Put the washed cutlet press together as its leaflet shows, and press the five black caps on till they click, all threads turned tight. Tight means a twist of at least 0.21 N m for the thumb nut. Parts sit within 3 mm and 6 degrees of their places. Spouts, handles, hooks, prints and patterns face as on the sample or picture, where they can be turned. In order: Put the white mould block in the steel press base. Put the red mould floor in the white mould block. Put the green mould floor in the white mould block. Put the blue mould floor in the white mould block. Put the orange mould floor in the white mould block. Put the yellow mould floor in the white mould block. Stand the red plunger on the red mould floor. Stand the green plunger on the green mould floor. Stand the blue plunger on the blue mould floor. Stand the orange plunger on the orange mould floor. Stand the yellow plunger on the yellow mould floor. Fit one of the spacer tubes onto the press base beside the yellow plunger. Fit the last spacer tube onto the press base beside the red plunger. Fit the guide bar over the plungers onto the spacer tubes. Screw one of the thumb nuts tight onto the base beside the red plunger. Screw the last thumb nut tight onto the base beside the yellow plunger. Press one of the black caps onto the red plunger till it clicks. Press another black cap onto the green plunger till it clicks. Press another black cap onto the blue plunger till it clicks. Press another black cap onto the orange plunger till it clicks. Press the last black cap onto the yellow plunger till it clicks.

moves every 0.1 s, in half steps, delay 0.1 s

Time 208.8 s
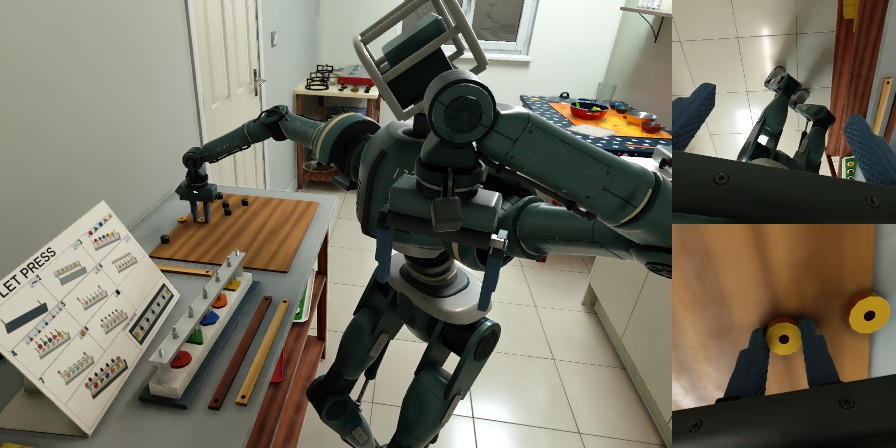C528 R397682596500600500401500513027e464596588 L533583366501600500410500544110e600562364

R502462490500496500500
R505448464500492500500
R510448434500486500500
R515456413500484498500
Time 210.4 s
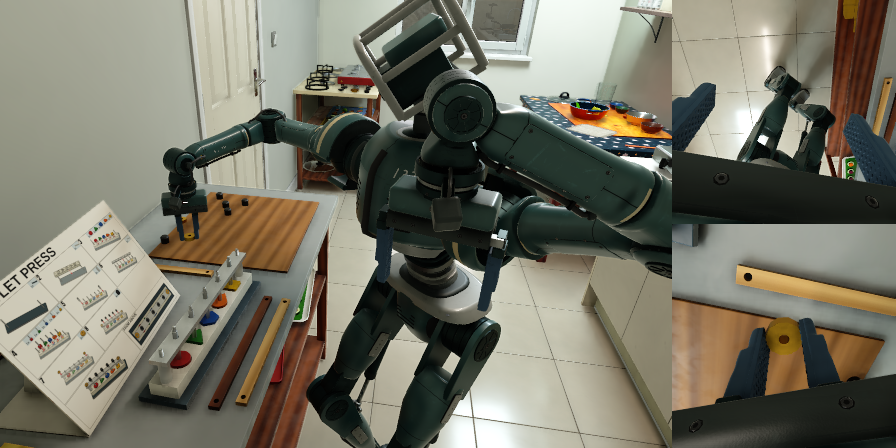C528 R408659525499600500405500470027e455598580 L533583366501600500410501544110e600562364

R519484397500482498500
R517484397500482500500
R515484398500482500500
R515482398500482500500
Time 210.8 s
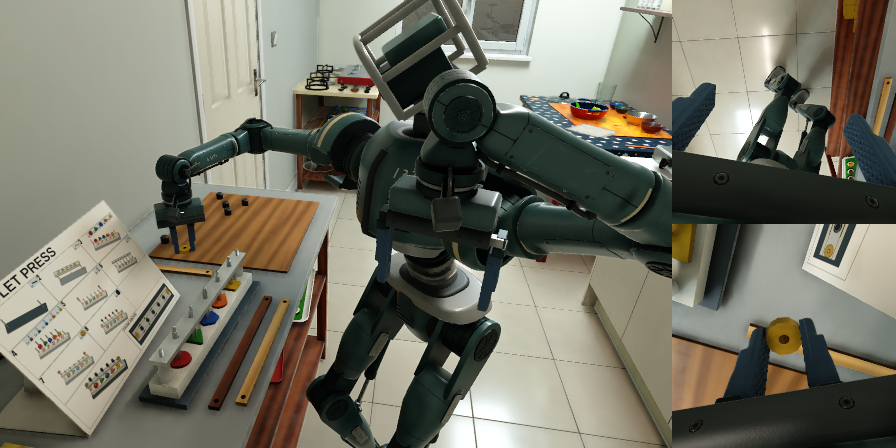C528 R411656502500600500410500457027e445603566 L533583366501600500410501544110e600562364

R517482397498484500500
R517484397498484500500
R517484397500484500500
R517484397500482500500
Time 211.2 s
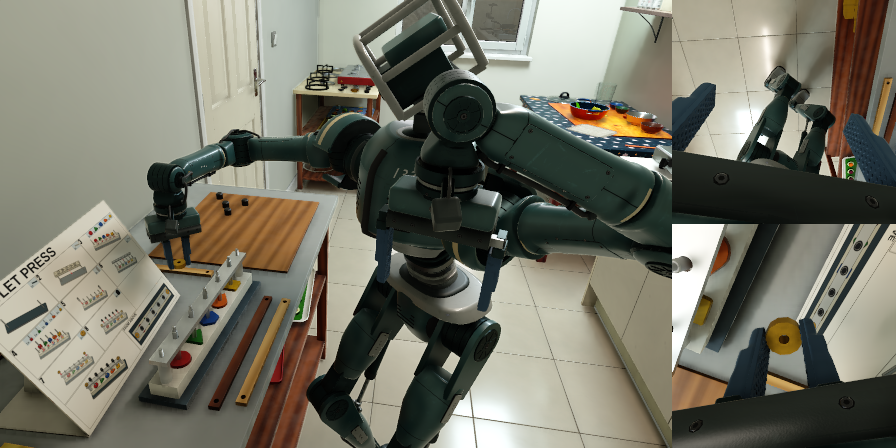C528 R414652480500600500416500446027e437606547 L533583366501600500410501544110e600562364

R517482397500482500500
R517482397500484500500
R517484397500484500500
R517484397498482502500
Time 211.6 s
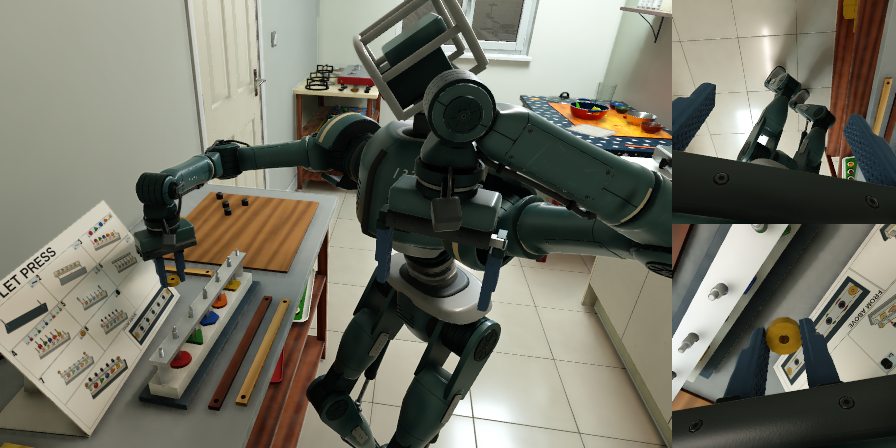C528 R418648457501600500423501436027e434605526 L533583366501600500410501544110e600562364

R517486397498482502500
R515488398498482500500
R515492398500484500500
R515502401500484502500
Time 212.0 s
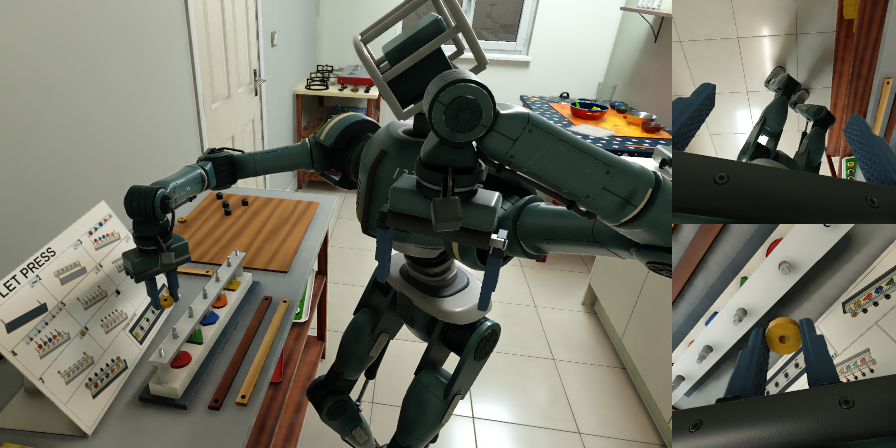C528 R421646434501600500433501426027e437603504 L533583366501600500410501544110e600562364

R515514411498486502500
R510524440498490500500
R503530470498494500500
R500522492
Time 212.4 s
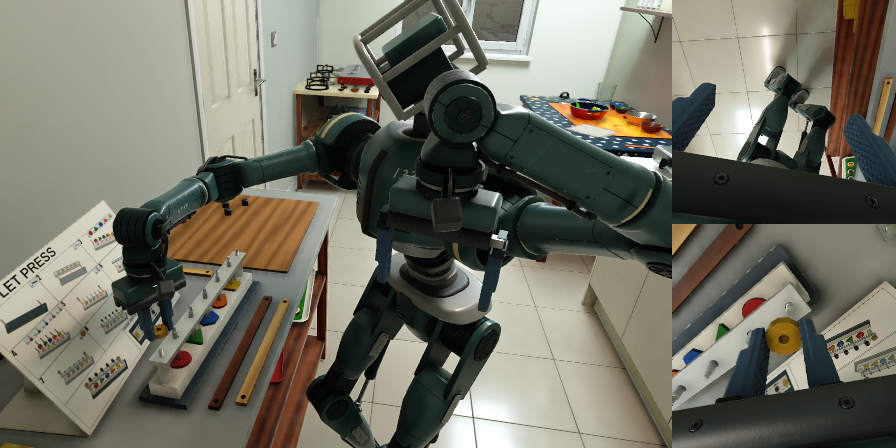C528 R424649418500600500440500420027e442603490 L533583366501600500410501544110e600562364

hold
hold
hold
R500500500
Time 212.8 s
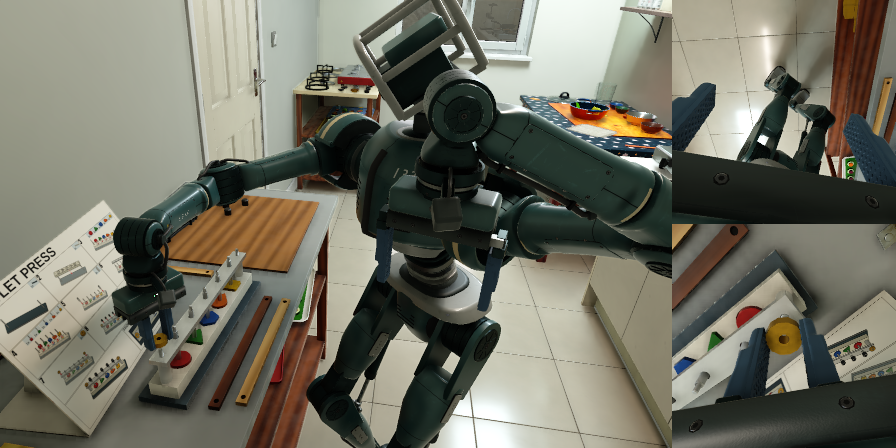C528 R424651418500600500440500420027e442603490 L533583366501600500410500544110e600562364

R500504500
R500508500502500502500
R500510500
R500510500
R500510500
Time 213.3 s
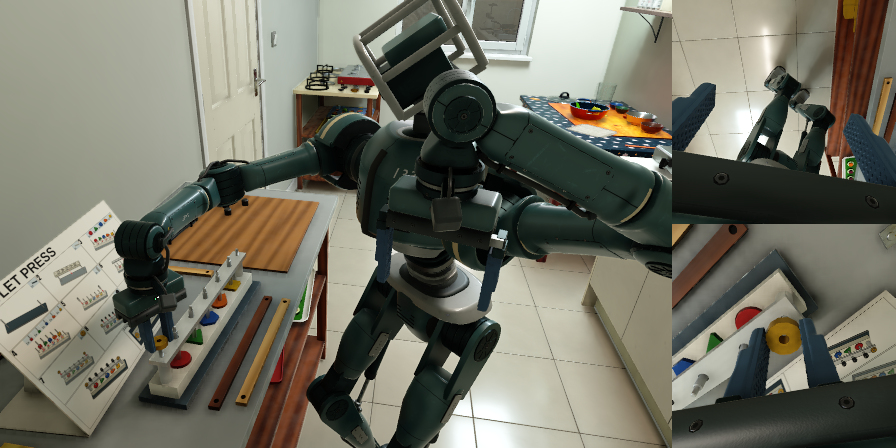C528 R424653418499600500440500420027e442604490 L533583366501600500410500544110e600562364

R500510500
R500510500
R500510500
R500510500
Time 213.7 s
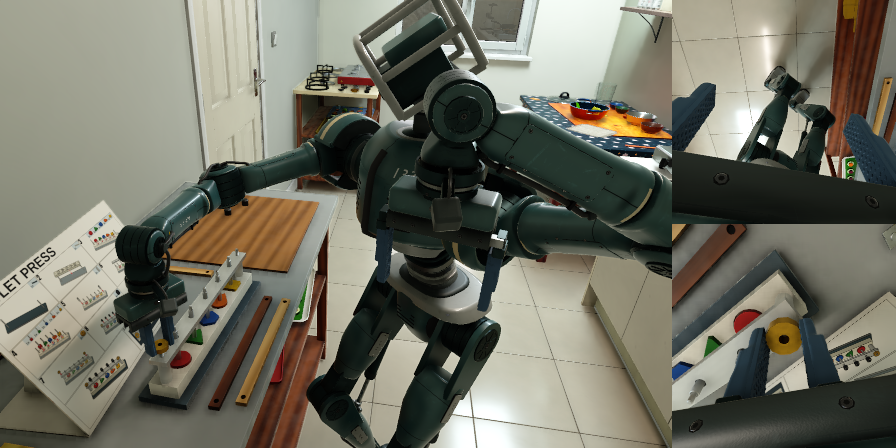C528 R424655418499600500440500420027e443605490 L533583366501600500410500544110e600562364

R500510500
hold
hold
hold
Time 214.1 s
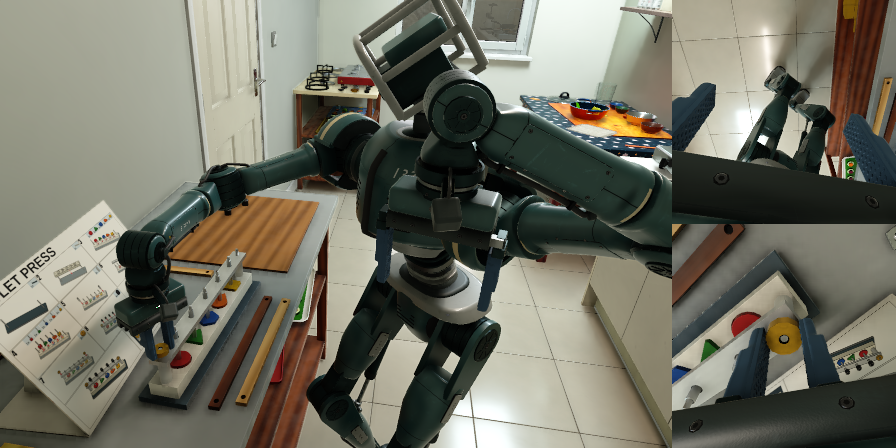C528 R424657418499600500440500420027e443606490 L533583366501600500410501544110e600562364

R500498500500544500506
R500498500500588500500
R500498500500604500500
R500498500500604500500
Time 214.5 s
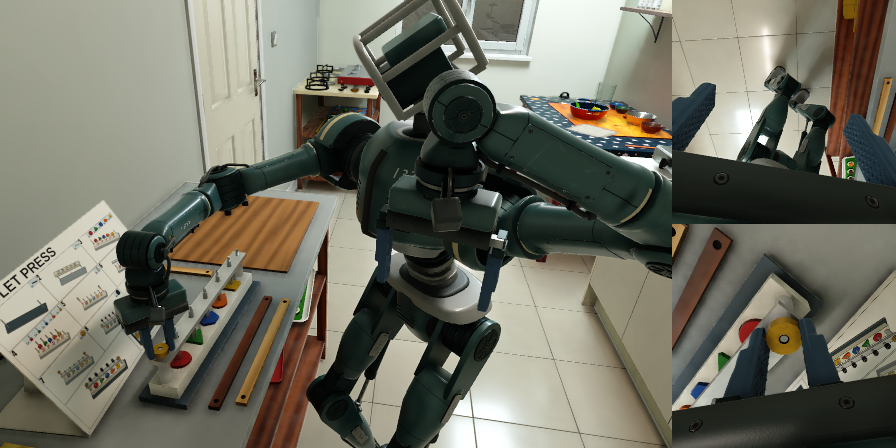C528 R424657418499600501413500451027e443606490 L533583366501600500410501544110e600562364

R500498500500606500500
R500498500500606500500
R500498500500606500500
R500498500498606500500
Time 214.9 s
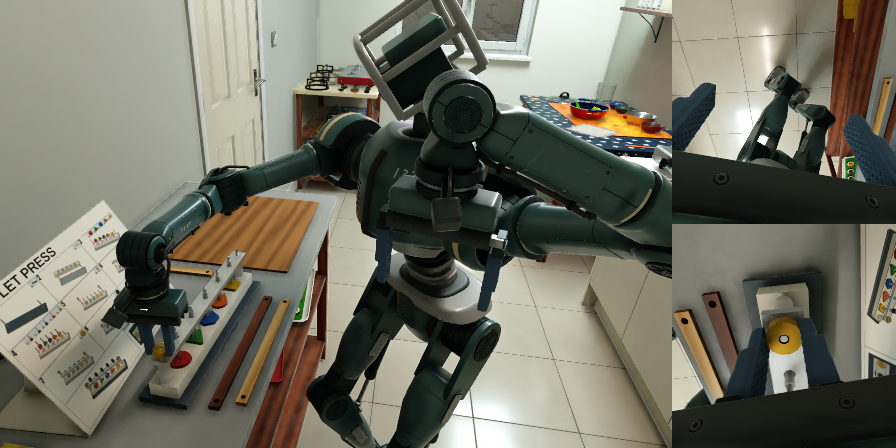C528 R424657418499600501404499528027e443608489 L533583366501600500410501544110e600562364

R500498500498606500500
R500498500500606500500
R500498500500606498500
R500498500500606500500
